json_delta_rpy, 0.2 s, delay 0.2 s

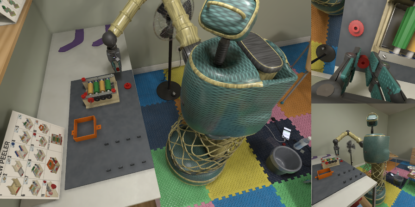R 538 -417 149, 0 1 -100, 100 0 0, 22. Base. Camera 434 568 1012, -9 -58 -81, -98 20 -4

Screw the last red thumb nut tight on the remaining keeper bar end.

{"arm": {"position": {"x": 18.8, "y": 11.8, "z": -2.8}, "rotation": {"roll": -0.1, "pitch": 0.1, "yaw": 10.2}, "grip": 0.11}}
